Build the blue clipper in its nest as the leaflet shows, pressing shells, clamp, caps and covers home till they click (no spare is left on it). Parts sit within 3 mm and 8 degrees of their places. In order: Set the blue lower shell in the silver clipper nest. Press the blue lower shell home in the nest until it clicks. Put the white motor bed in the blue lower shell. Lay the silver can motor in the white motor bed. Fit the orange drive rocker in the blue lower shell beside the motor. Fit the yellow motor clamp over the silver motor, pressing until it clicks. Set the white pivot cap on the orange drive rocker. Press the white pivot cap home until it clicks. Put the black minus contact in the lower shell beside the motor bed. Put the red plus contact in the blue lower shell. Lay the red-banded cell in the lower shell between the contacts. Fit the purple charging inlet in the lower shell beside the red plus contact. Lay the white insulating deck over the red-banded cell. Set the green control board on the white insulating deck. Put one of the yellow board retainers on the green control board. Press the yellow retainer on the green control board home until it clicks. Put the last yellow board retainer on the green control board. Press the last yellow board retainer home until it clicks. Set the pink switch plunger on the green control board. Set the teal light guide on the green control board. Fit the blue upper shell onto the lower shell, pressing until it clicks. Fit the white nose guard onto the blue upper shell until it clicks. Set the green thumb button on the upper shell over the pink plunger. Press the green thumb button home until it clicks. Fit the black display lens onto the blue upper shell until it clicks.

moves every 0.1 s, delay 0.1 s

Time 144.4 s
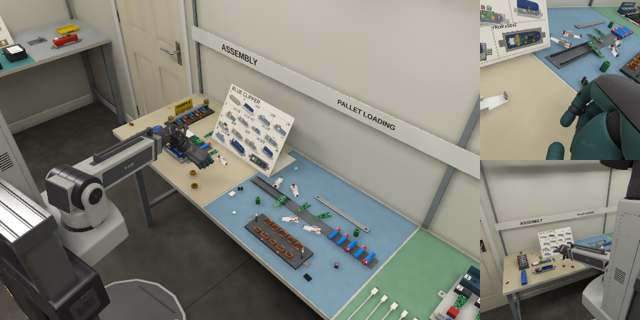C540 R463794586514596525585501448006t518530604i518566606m506536587r491532579l482532570e420741563

R526502445496526502500
R524502443496525503500
R523503442497524503500
R522504441497522503500
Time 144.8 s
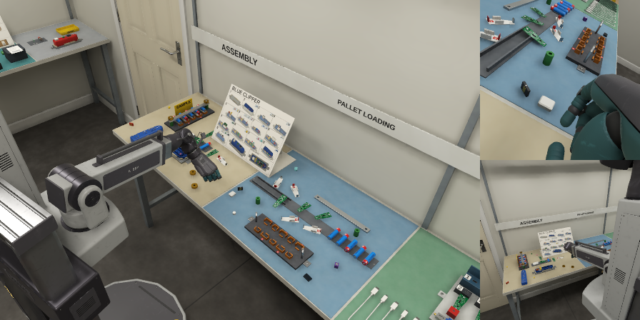C540 R474795562518597515561501421006t518530604i518566606m506536587r491532579l482532570e432741555

R521505441497521503500
R520507444498520503500
R517508450498518502500
R513509464498513502500
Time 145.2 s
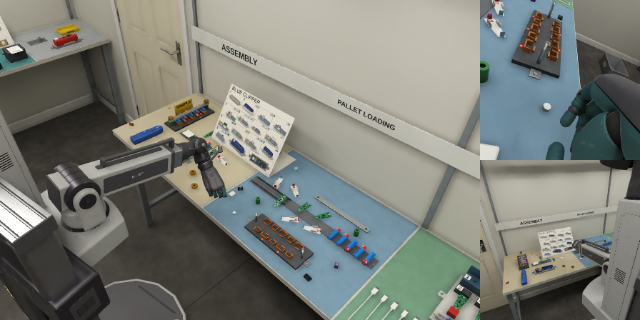C540 R483797538518598508535501406006t518530604i518566606m506536587r491532579l482532570e444743543

R508509477498508502500
R504506489499504501500
R502502497
hold
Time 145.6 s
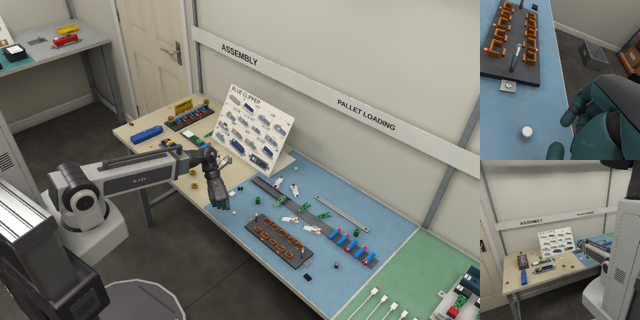C540 R486800530517598505525500403006t518530604i518566606m506536587r491532579l482532570e448745539

hold
R505507500
R511514500
R518520500
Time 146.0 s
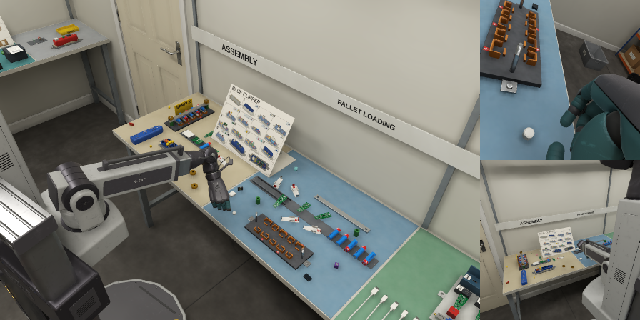C540 R488802530517598504525500403006t518530604i518566606m506536587r491532579l482532570e450747540

R521522500
R516520500
R507516500t500502500i500498499
R501509500t500502499m500500499r500499498l501500500
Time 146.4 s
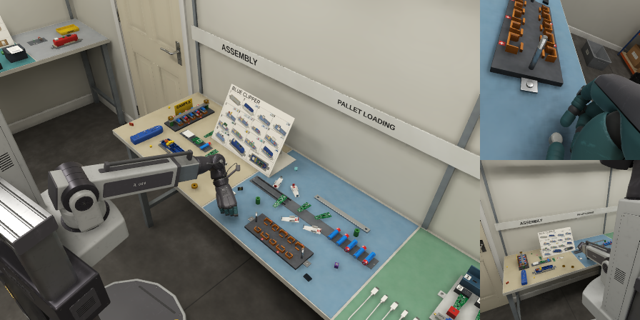C540 R494811530517599504525500403006t518530604i518566605m506536587r491532579l482532570e456754541

Rt500501500m500501500r500500499l500500501
Rt500501500
Ri500498500m500499499r500500498l501500499
Ri500499500m500500501r500500499l501501500
Rm500500501
Rt500501499i500498499m500500499r500499498l501500500
Rt500501500i500499500m500501500r500500501l500500501
Rt500504500i501496499m499500500
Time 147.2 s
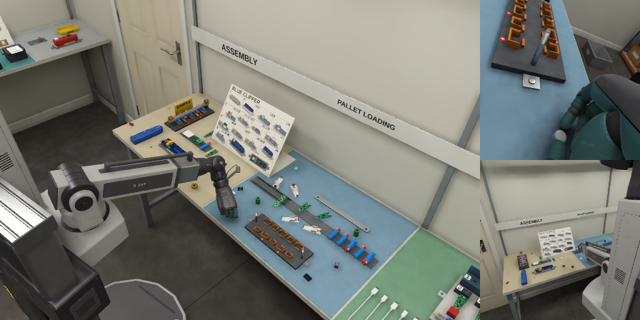C540 R494811530517598504525500403002t518533604i518563604m506536586r491531577l482532569e456755540

Rt500504500i501496499m500500501
Rt500504500i501495499
Ri500496499r500500499
Rt500499500i500499500
